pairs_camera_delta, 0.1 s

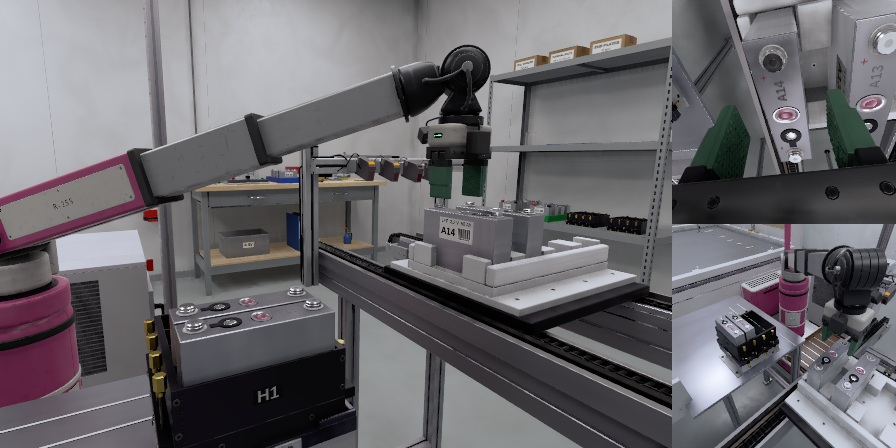R 200 -56 656, 0 99 17, 86 -8 51, 64. Camera 1071, 0 -99 -16

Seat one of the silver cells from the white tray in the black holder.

position x=+7 y=+17 z=-12 rotation rx=+0.0 ry=+0.2 rz=+0.0
